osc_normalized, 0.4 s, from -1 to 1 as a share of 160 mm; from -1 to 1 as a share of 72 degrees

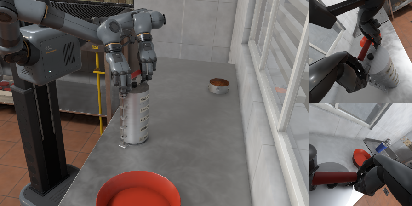R 583 -114 265, 0 0 -100, 82 -58 0, 20, tips 16 28 123, 25 64 124, 6 65 125, -14 43 56. L 580 34 266, 0 0 -100, -77 63 0, 20, tips 17 -28 123, 25 -65 125, 6 -65 125, -14 -43 57. Base. Camera 1217 -935 764, -45 75 -47, 85 53 3

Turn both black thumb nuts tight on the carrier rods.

[-0.003, -0.002, 0.004, 0.000, 0.000, 0.034, 0.57, -0.024, -0.106, 0.026, 0.003, 0.038, 0.011, 0.000, 0.050, 0.018, 0.000, 0.000, 0.000, 0.002, -0.005, -0.001, -0.001, -0.001, 0.003, 0.55, 0.008, 0.058, 0.013, 0.000, -0.049, 0.011, 0.000, -0.042, 0.012, 0.000, 0.000, 0.000, 0.000, 0.000, 0.000]
